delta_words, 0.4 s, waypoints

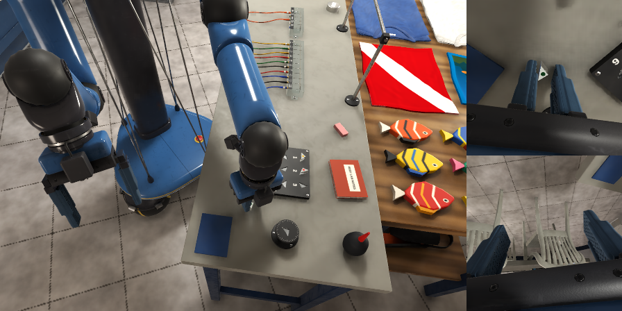R -206 464 201, 23 85 -47, 92 -4 38, 94. L 59 600 275, 0 100 0, 92 0 39, 21. Camera 623, 2 83 56, 100 -3 0

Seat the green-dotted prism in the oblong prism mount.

R right 0 tipaway 0 L down 3 tipaway 0
